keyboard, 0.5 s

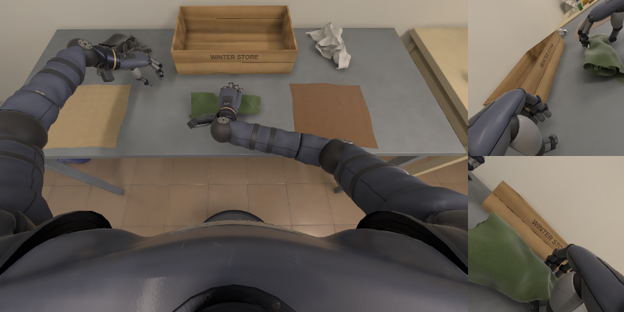R -17 556 473, 15 84 53, 1 -53 85, 59, tips 15 10 125, 21 83 126, 4 83 125, -13 77 122, -27 80 109. L -306 528 561, 20 97 13, -81 24 -54, 30, tips 15 -24 124, 21 -69 125, 4 -70 125, -13 -70 122, -28 -72 110. Base. Head 0 66. Camera 597, 0 91 41, 100 0 0

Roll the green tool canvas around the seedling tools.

R> f8 s13 k10 j1 x15
